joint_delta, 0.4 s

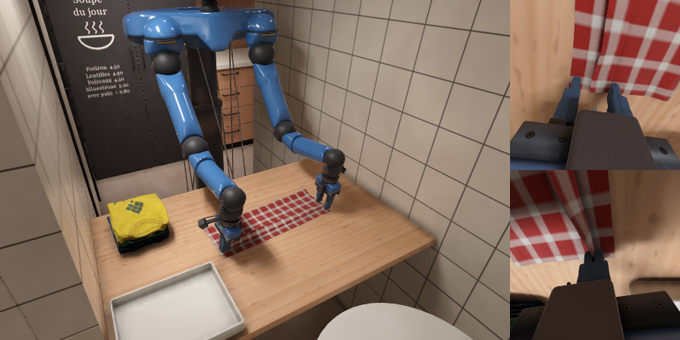R joints -1 39 54 -7 -100 -93, 623 -228 27, -14 -12 -98, 99 5 -15, 2. L joints 2 29 71 -1 -106 -89, 582 238 28, -11 1 -99, -99 -6 11, 40. Torso joints 667. Base. Camera 1379 -525 829, -75 41 -52, 48 88 1

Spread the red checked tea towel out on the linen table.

R500501499500500500498 L502517472503549499500 B500500500
